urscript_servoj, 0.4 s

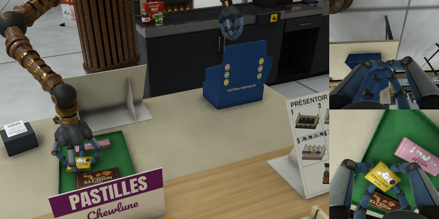R joints 78 75 -112 77 79 -65 -44, 588 -662 22, 0 0 -100, 66 75 0, 83, tips 0 -50 179, 39 0 179, -1 52 179, -49 0 179. L joints 97 92 -110 133 68 -49 -30, 519 436 240, 41 -16 -90, -26 93 -28, 10, tips 0 17 175, 10 3 175, -1 -12 175, -11 1 175. Torso joints 439. Base. Camera 1477 -1027 735, -64 59 -49, 70 72 -5
servoj([1.3533, 1.3040, -1.9555, 1.3358, 1.3800, -1.1404, -0.7707]) # right
rq_move(147) # right
set_thumb([0.000, -0.050, 0.179]) # right
set_index([0.039, 0.000, 0.179]) # right
set_middle([-0.001, 0.052, 0.179]) # right
set_ring([-0.049, 0.000, 0.179]) # right
servoj([1.6975, 1.5979, -1.9227, 2.3245, 1.1831, -0.8632, -0.5185]) # left
rq_move(242) # left
set_thumb([0.000, 0.017, 0.175]) # left
set_index([0.010, 0.003, 0.175]) # left
set_middle([-0.001, -0.012, 0.175]) # left
set_ring([-0.011, 0.001, 0.175]) # left
set_torso([0.439])
set_base([0.000, 0.000, 0.0000])

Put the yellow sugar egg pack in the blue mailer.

servoj([1.3514, 1.3017, -1.9565, 1.3313, 1.3818, -1.1413, -0.7733]) # right
rq_move(170) # right
set_thumb([0.000, -0.039, 0.176]) # right
set_index([0.025, 0.000, 0.174]) # right
set_middle([0.000, 0.036, 0.175]) # right
set_ring([-0.034, 0.000, 0.175]) # right
rq_move(255) # left
set_thumb([0.000, 0.012, 0.172]) # left
set_index([0.000, 0.000, 0.170]) # left
set_middle([0.000, -0.002, 0.169]) # left
set_ring([-0.002, 0.002, 0.170]) # left
set_base([0.000, 0.000, 0.0002])
